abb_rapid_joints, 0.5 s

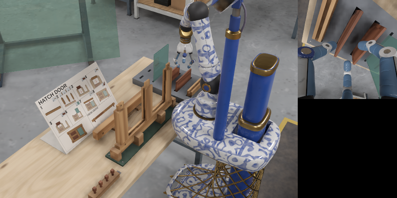R joints 5 16 -42 121 15 48 -53, 357 -244 140, 0 0 -100, 100 -4 0, 50, tips 0 -33 147, 28 16 146, -28 17 147. Torso joints 511. Base. Camera -423 1317 1286, 42 -65 -63, -84 -54 0
MoveAbsJ [4.9,16.0,-41.6,120.7,15.4,47.7,-53.2], vmax, fine, tool0;
g_MoveTo 49.6;
Set_thumb [0.0,-32.8,146.7];
Set_index [28.3,16.5,146.2];
Set_middle [-28.3,16.6,146.6];
Set_torso [511.1];
Set_base [0.0,0.0,0.0];

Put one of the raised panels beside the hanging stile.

MoveAbsJ [4.7,19.5,-41.9,122.3,19.7,43.8,-57.1], vmax, fine, tool0;
g_MoveTo 49.8;
Set_thumb [0.0,-32.6,146.4];
Set_index [28.5,16.7,146.3];
Set_middle [-29.1,16.6,146.1];
